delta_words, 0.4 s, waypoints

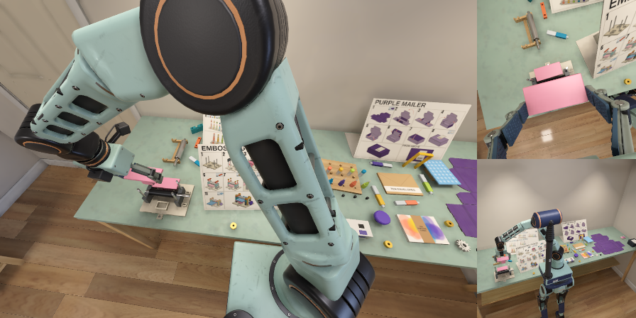R -308 484 293, 4 97 26, 99 0 -14, 109. Base. Head 6 53. Camera 755, 0 80 60, 100 0 0

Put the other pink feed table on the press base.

R left 21 down 143 near 8 ccw 1 close 8 B500500500
